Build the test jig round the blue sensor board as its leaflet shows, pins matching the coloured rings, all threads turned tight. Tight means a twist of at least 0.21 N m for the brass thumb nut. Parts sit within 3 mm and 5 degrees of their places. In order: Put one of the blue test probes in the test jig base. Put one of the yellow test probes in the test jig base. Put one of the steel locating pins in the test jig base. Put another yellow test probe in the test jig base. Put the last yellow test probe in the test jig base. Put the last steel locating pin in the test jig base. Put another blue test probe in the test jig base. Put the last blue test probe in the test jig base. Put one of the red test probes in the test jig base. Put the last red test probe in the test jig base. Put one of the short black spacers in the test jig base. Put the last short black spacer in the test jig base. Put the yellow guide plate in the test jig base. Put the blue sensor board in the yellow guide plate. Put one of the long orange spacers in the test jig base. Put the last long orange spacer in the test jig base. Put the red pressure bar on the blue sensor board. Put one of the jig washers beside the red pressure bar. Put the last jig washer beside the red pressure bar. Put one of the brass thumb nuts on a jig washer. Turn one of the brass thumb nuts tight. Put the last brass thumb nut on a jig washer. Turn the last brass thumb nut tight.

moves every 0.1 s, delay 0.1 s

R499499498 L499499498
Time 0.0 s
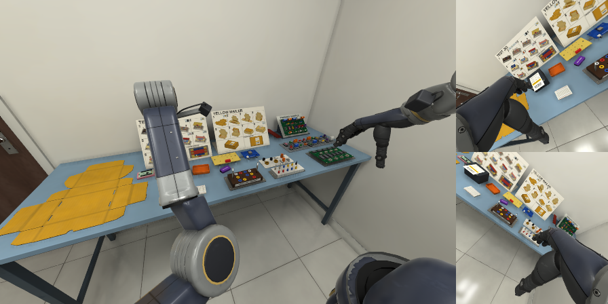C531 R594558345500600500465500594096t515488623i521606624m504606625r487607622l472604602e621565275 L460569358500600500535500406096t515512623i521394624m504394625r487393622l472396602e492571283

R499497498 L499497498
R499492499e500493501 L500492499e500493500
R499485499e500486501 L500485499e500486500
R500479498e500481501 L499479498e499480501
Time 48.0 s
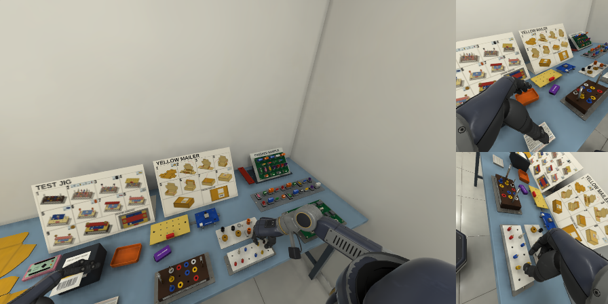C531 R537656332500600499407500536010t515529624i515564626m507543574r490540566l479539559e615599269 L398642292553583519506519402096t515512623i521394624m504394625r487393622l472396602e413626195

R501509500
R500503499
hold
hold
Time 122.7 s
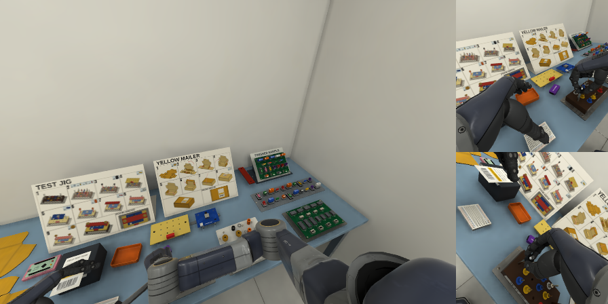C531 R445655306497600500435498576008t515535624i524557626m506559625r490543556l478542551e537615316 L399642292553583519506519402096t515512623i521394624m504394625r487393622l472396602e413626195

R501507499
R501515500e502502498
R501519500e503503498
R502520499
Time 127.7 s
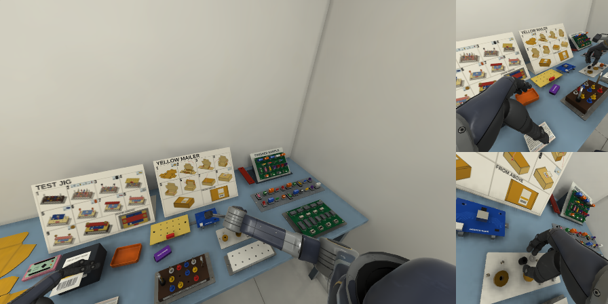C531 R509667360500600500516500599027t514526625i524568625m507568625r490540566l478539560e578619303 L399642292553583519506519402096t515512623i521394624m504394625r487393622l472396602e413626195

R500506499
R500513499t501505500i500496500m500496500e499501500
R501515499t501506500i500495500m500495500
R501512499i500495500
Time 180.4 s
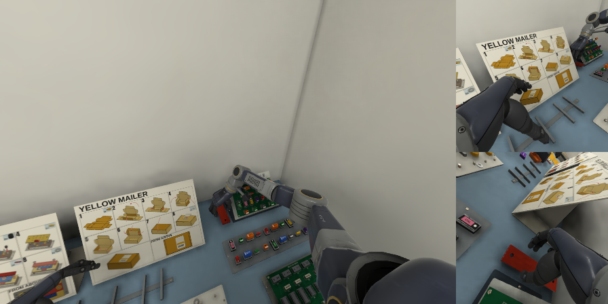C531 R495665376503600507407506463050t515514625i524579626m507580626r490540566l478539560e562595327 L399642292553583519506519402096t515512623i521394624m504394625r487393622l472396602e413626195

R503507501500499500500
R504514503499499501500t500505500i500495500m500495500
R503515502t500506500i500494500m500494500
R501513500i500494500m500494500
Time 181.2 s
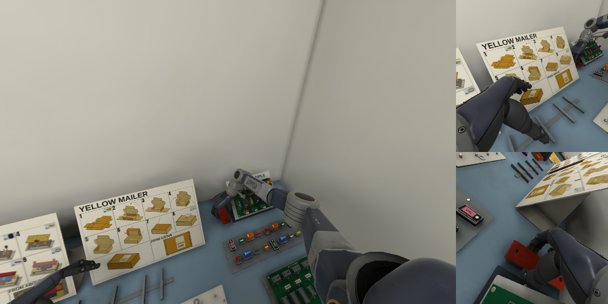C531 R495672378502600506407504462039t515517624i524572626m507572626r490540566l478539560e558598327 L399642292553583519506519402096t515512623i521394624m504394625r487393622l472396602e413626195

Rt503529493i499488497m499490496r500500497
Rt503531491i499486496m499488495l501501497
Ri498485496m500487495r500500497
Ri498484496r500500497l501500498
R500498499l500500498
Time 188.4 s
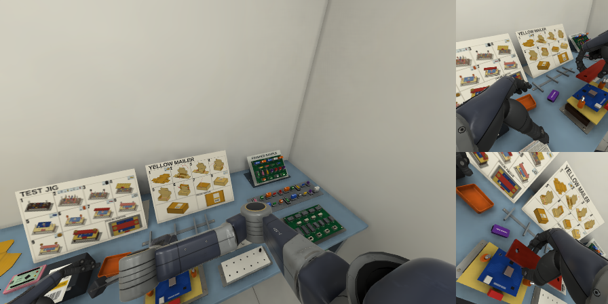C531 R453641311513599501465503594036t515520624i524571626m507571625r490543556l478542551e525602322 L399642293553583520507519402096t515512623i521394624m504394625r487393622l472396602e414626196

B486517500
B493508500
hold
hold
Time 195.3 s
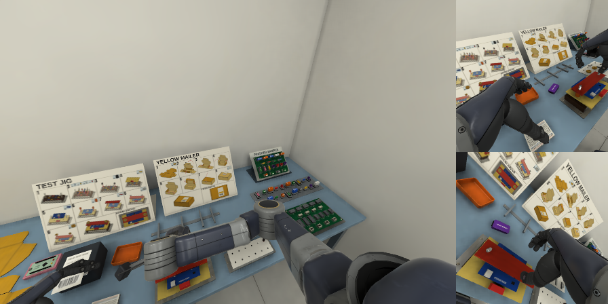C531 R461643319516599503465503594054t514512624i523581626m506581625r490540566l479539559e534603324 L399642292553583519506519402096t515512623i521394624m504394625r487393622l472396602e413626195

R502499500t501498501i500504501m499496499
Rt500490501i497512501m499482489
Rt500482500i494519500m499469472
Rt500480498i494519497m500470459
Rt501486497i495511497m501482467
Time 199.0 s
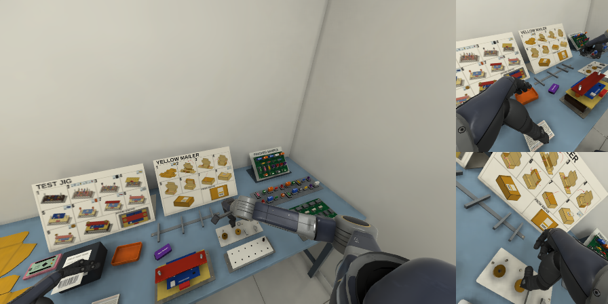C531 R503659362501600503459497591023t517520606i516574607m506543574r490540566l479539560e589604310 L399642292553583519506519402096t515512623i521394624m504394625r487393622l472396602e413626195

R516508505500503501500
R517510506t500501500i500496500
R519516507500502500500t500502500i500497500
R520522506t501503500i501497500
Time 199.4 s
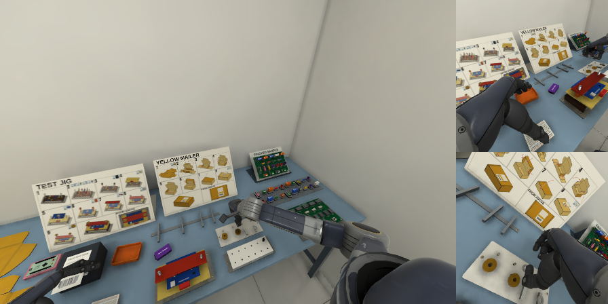C531 R511663366500600503463497593018t516523607i517569608m506543574r490540566l479539560e593605306 L399642292553583519506519402096t515512623i521394624m504394625r487393622l472396602e413626195

R514522503t501504500i500498500
R506518501t500501499e499505497
R501510500t500505498i501494498m500500498r500500498l500500498e498502500
R500503499t500500499i500498500m500501500r499500500l501500500e499501500
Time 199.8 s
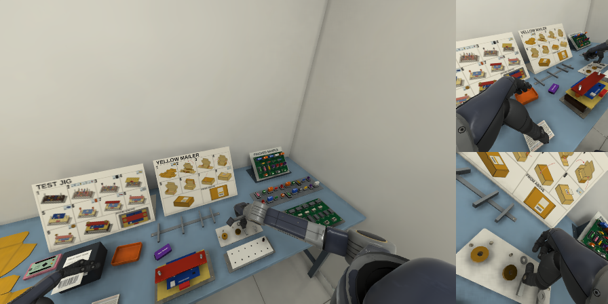C531 R516672368499600503464497593013t517526606i517566608m506543574r490540566l479539560e594607302 L399642292553583519506519402096t515512623i521394624m504394625r487393622l472396602e413626195

Rt501506499i501494498m500500498r500500499l500500498
Rt500499501i499503501m500500501r500500501l500500501
Rt500499501
hold
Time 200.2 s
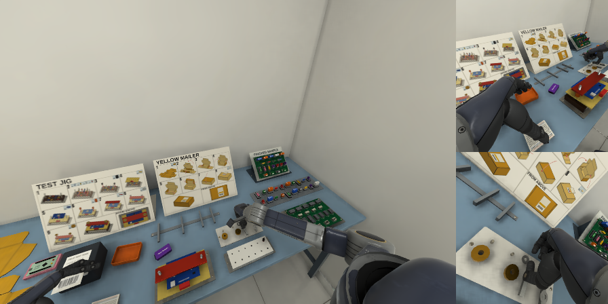C531 R517673368499600503464497593008t517530605i518562607m506543573r490540565l478539559e594608302 L399642292553583519506519402096t515512623i521394624m504394625r487393622l472396602e413626195

R500499500
R499499500
hold
hold
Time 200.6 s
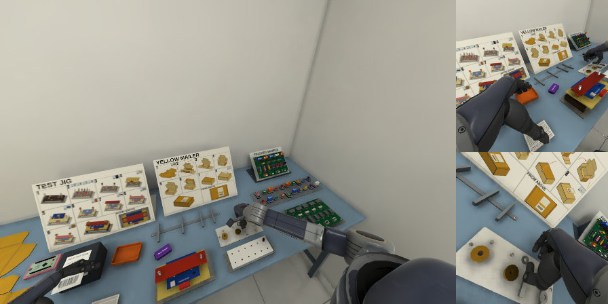C531 R516673368500600503464497593012t517528606i517566608m506543574r490540566l478539560e593608302 L399642292553583519506519402096t515512623i521394624m504394625r487393622l472396602e413626195

hold
R501505499500500501500
R500509498
R500509499
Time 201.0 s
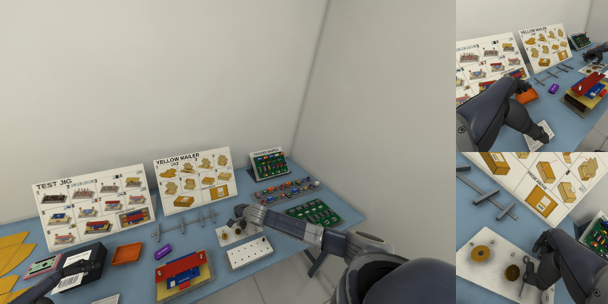C531 R516674368499600503464497593012t517528606i517566608m506543574r490540566l478539560e593608302 L399642292553583519506519402096t515512623i521394624m504394625r487393622l472396602e413626195

R500508499
R500508499
R500507499
hold
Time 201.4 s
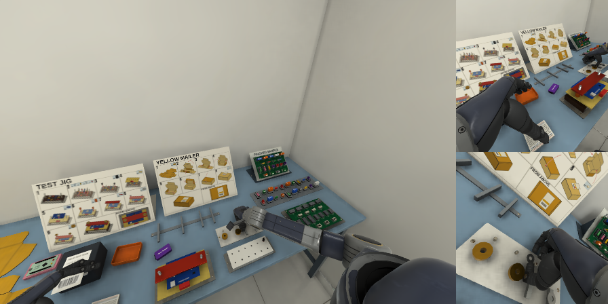C531 R516678368499600503464497593012t517528606i517566608m506543574r490540566l478539560e592610301 L399642292553583519506519402096t515512623i521394624m504394625r487393622l472396602e413626195

hold
Rt500504500i500496500
Rt500505500i500495500
hold
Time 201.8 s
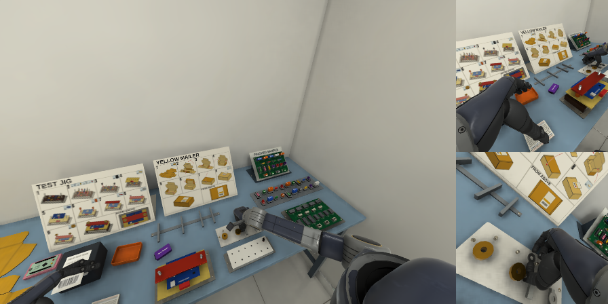C531 R516679368499600503464497593009t517529606i518564608m506543574r490540566l478539560e592611301 L399642292553583519506519402096t515512623i521394624m504394625r487393622l472396602e413626195

Ri500495500
Ri501495500
Rt500498500i500499499
Rt501501499i501497498m500500498r500500498l501500498
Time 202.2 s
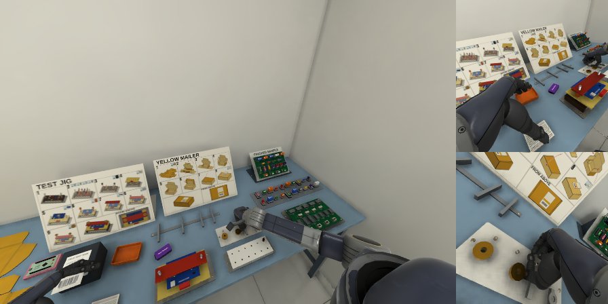C531 R516679368499600503464497593005t517531607i518560609m506543574r490540566l478539560e592611301 L399642292553583519506519402096t515512623i521394624m504394625r487393622l472396602e413626195

Rt501502498m500500497r500500497
Rt501504498i501496498m500500497l501500497
Rt500503499m500500497r500500497
Rt499501499i500497499m500500497r500500497l500500497
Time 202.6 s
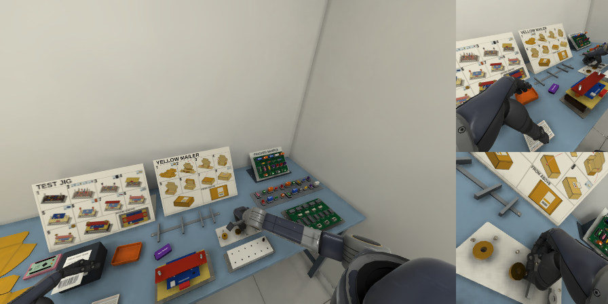C531 R516679368499600503464497593005t518532606i519561608m506543571r490540563l479539557e592611301 L399642292553583519506519402096t515512623i521394624m504394625r487393622l472396602e413626195

Rl500501498
Rm500501498r500501498
hold
hold
R501495499
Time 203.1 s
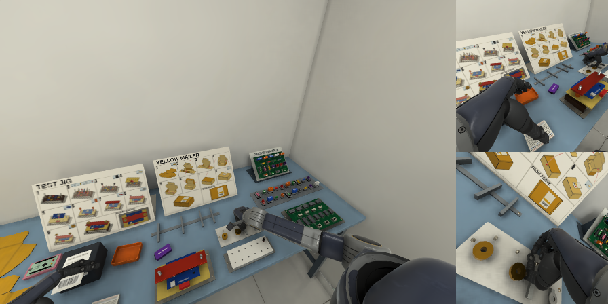C531 R516679368499600503464497593006t518531606i518561608m506544568r490541560l479540555e592611301 L399642292553583519506519402096t515512623i521394624m504394625r487393622l472396602e413626195

R501491499
R501487500e503491506
R500483499
R497475495
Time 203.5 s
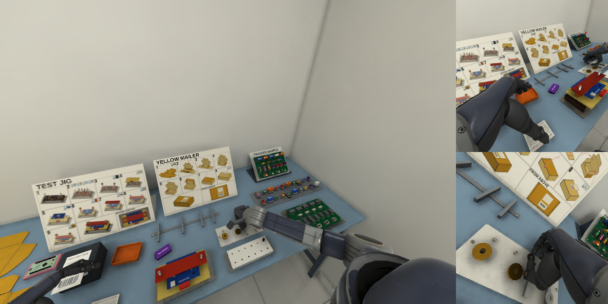C531 R516675368499600503464497593006t518531606i518561608m506544567r490541560l479540555e593609301 L399642292553583519506519402096t515512623i521394624m504394625r487393622l472396602e413626195

R493466491
R486463482
R478465473e496494510
R472472466499500500500e489499512
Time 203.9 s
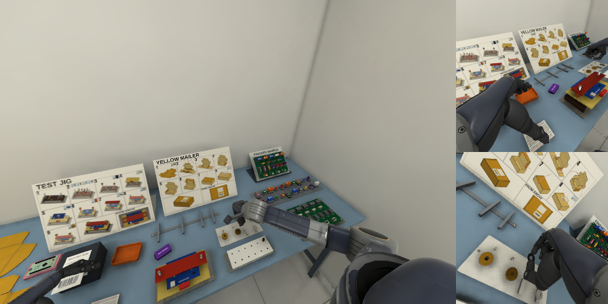C531 R513662363499600503464496593006t518531606i518561608m506544567r490541560l479540555e594606303 L399642292553583519506519402096t515512623i521394624m504394625r487393622l472396602e413626195

R468479463e482505513
R465486462499500500500t500502499i501496498e475509514
R464491462i501495498l500500499e469510516
R463494463499500499500t500503499m500500499r500501499l500501499e464511516
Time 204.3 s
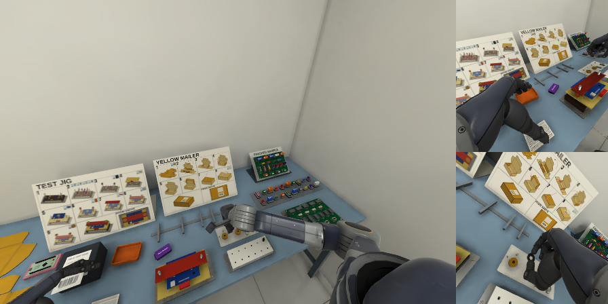C531 R499652348499600502464497593006t518531606i518561608m506544567r490541560l479540555e587607309 L399642292553583519506519402096t515512623i521394624m504394625r487393622l472396602e413626195

R461497463i501494497m500500498r500501498l500501498e458512515
R460499465e454511513
R459499467m500500498e451509511
R457500468499499500500i501495498e448507508
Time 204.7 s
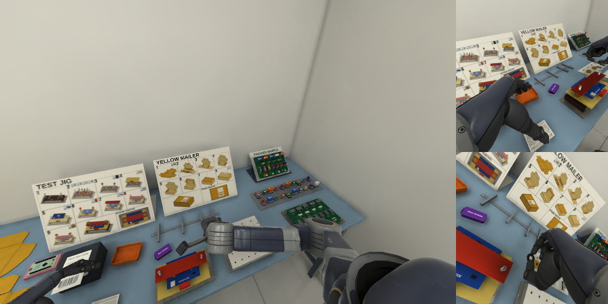C531 R482651332499600501464498593006t518531607i518560608m506544566r490542558l478541553e569612315 L399642292553583519506519402096t515512623i521394624m504394625r487393622l472396602e413626195

R456500470e447504506
R456500471499500500500e446501503
R456499472e446498499
R458499475e451496496
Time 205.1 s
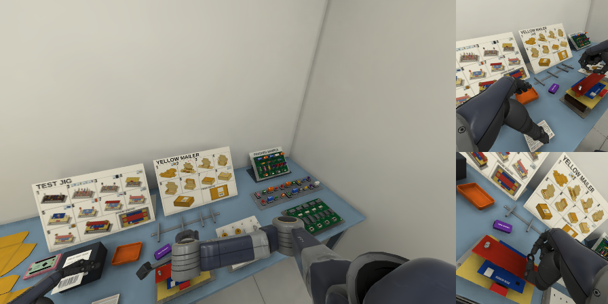C531 R462651318500600500464500593006t518531607i519560608m506544565r490542558l478541553e546614318 L399642292553583519506519402096t515512623i521394624m504394625r487393622l472396602e413626195

R463500478e458495494
R475503485
R488506492
R497504497
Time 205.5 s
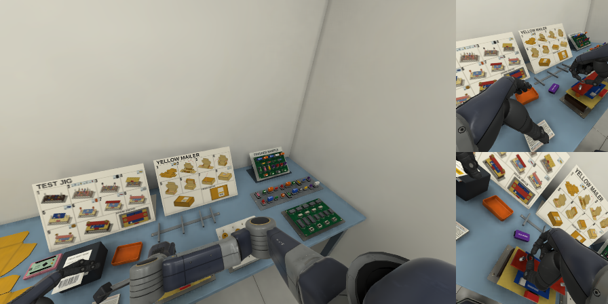C531 R447651309501600500464500593006t518531607i519560608m506544564r490542558l478541553e528612315 L399642292553583519506519402096t515512623i521394624m504394625r487393622l472396602e414626195

hold
hold
R501500499
hold
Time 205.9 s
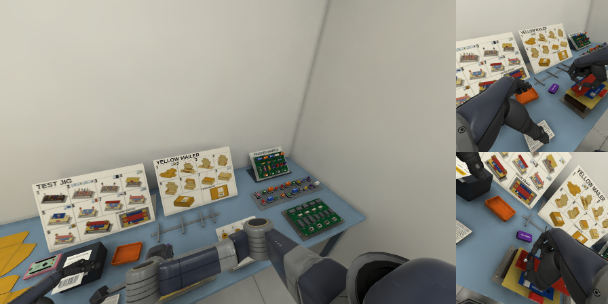C531 R445653309500600500464500593006t518531607i519560608m506544564r490542558l478541553e527613314 L399642292553583519506519402096t515512623i521394624m504394625r487393622l472396602e413626195

hold
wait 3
R502501500500500499500
R502503500500500497500
R501503500
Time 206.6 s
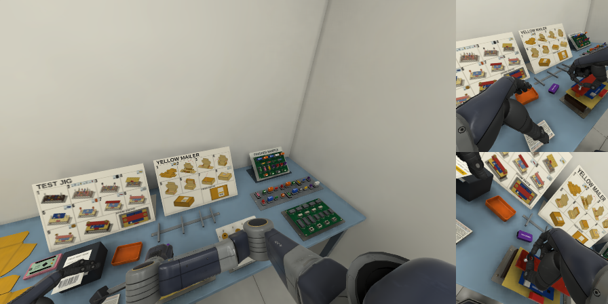C531 R445653309501600500464500593006t518531607i519560608m506544564r490542558l478541553e527613314 L399642292553583519506519402096t515512623i521394624m504394625r487393622l472396602e413626195

R501502500
hold
hold
R501500499
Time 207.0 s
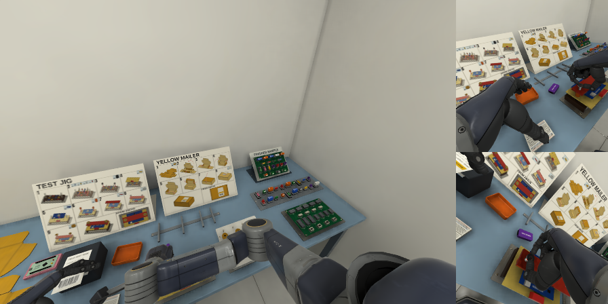C531 R445654309503600500464501593006t518531607i519560608m506544564r490542558l478541553e526613314 L399642292553583519506519402096t515512623i521394624m504394625r487393622l472396602e413626195

hold
hold
R502502500
R502505500500500501500
R501508499500500502500
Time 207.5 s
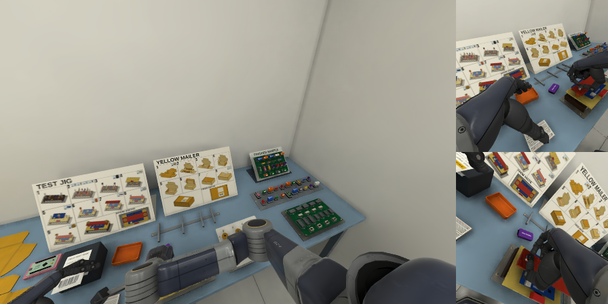C531 R445655309502600500464501593006t518531607i519560608m506544564r490542558l478541553e526613314 L399642292553583519506519402096t515512623i521394624m504394625r487393622l472396602e413626195

R501509499500500502500i500496498
R502506499t500501499i500499499
Rt500499500i500501500
Rt500497500i500502500
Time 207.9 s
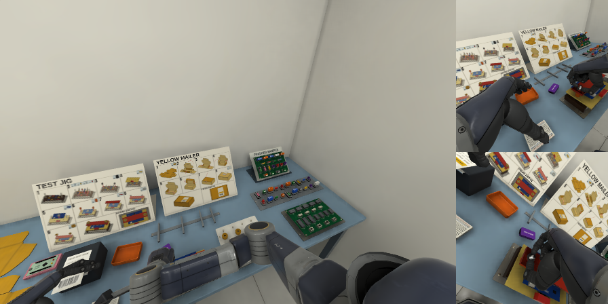C531 R445658309501600500464500593006t518531607i518560608m506544564r490542558l478541553e528615313 L399642292553583519506519402096t515512623i521394624m504394625r487393622l472396602e413626195

R501499500i500502500
Rt500500499i500503500m500499504r500500502l500499502
Rt500502500i500501500m500500506r500500504l500499504
R501500498t500502500m500500506
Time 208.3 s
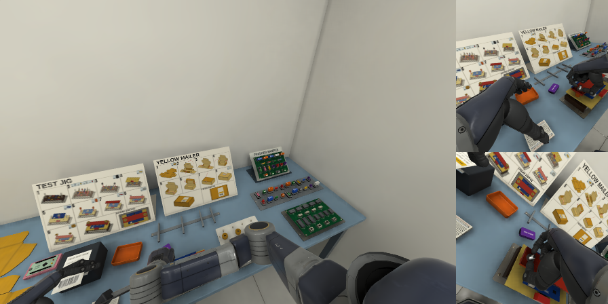C531 R445658309501600500464500593009t518529607i518563608m506543567r490542559l478540554e528615313 L399642292553583519506519402096t515512623i521394624m504394625r487393622l472396602e413626195

R501501497501500501500m500500505r499500503l500500503
R501501497m500500504
R502500497500500500500r500500502l500500502
R501500500i499500500
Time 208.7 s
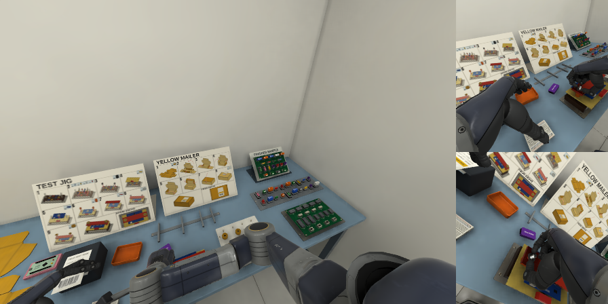C531 R445659308500600501464499593007t518531607i518563608m506544573r490542563l478540557e528615313 L399642292553583519506519402096t515512623i521394624m504394625r487393622l472396602e413626195

R499500504
R500500503r500499501l501499501
R502500499t499496500i499505500
Rr500499501
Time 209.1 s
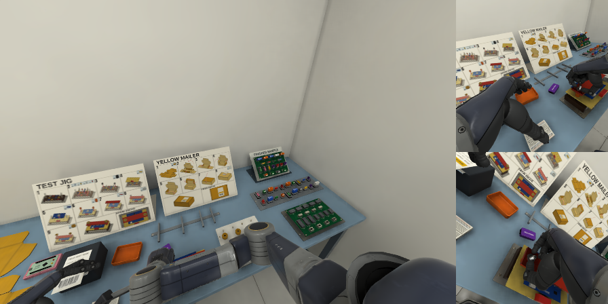C531 R445659309500600500464500593008t518531607i518563608m506544574r490541565l478539559e528615313 L399642292553583519506519402096t515512623i521394624m504394625r487393622l472396602e413626195

Rt499496500i499505500r500499501
Rt500497499i499503500
hold
Rt501500500
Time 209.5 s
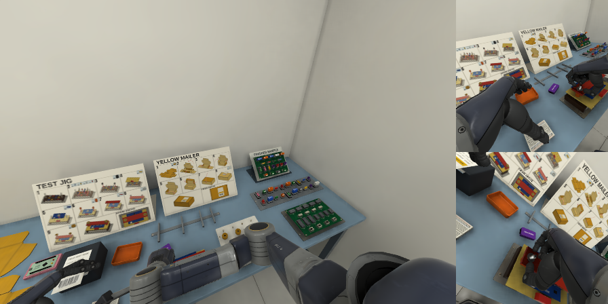C531 R445659309500600500464500593015t517526606i517568607m506544574r490540566l479539559e528615313 L399642292553583519506519402096t515512623i521394624m504394625r487393622l472396602e413626195

Rt500501501
hold
Rt500501500i500500501
R501498500i500501501
R502489501t500499500i500501500e498494505
R505481503e501492508
R516484515e516495509
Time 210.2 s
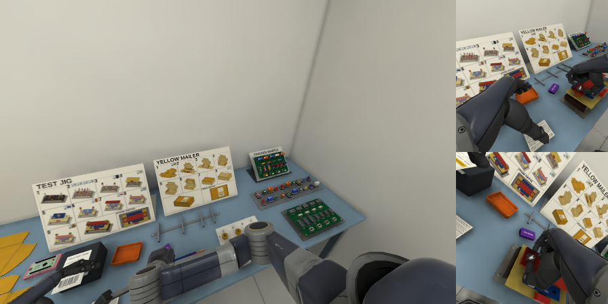C531 R445657309500600500464500593014t517527606i517569608m506544574r490540566l479539559e528614314 L399642292553583519506519402096t515512623i521394624m504394625r487393622l472396602e413626195

R527491528i500499500e532499510
R534496534e541501508
R537498535t500501500i499500500e544501505
R538499535501500500500t499500500i500499500e546499503
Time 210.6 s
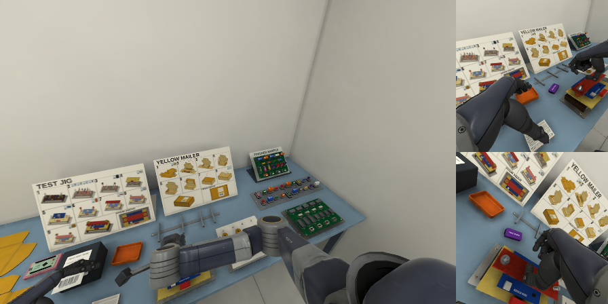C531 R455652320500600500464500593015t517526607i517568607m506544574r490540566l479539559e540613317 L399642292553583519506519402096t515512623i521394624m504394625r487393622l472396602e414626195

R539499534t500501500e546498500
R540499532e546497497
R542499531e545496493
R543500529e545495490
